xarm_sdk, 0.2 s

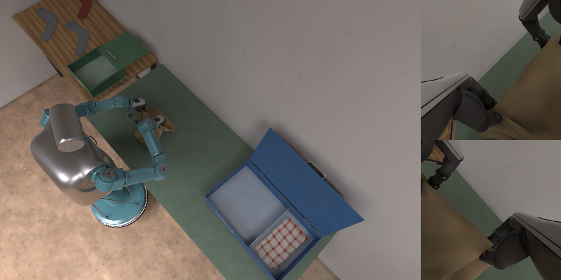R 520 -72 166, 5 1 -100, 99 12 5, 4, tips 16 34 125, 22 52 126, 4 54 124. L 517 99 166, 5 -1 -100, -100 8 -5, 2, tips 14 -30 124, 21 -47 125, 6 -48 125. Base. Camera 100 -841 1827, 32 25 -91, 70 -72 4
right.set_servo_cartesian([520.0, -72.0, 166.5, 177.0, 0.0, 97.1])
right.set_gripper_position(40)
right.move_thumb(15.7, 33.8, 124.5)
right.move_index(21.9, 52.0, 126.2)
right.move_middle(3.8, 54.4, 124.3)
left.set_servo_cartesian([516.7, 98.8, 166.1, -177.3, -0.3, -94.7])
left.set_gripper_position(21)
left.move_thumb(14.5, -30.4, 124.3)
left.move_index(20.7, -47.1, 124.6)
left.move_middle(6.2, -48.4, 125.0)
base.move(0.0, 0.0, 0.0)

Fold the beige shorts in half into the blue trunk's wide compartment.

right.set_servo_cartesian([519.9, -72.8, 198.5, 176.4, -0.3, 97.1])
right.set_gripper_position(0)
right.move_thumb(18.7, 66.8, 109.5)
right.move_index(18.7, 27.7, 114.0)
right.move_middle(4.4, 47.4, 120.4)
left.set_servo_cartesian([517.3, 99.8, 198.2, -176.2, 0.1, -94.7])
left.set_gripper_position(0)
left.move_thumb(18.5, -63.8, 110.1)
left.move_index(18.5, -26.3, 113.6)
left.move_middle(5.1, -39.0, 119.2)
base.move(0.0, -0.1, 0.0)
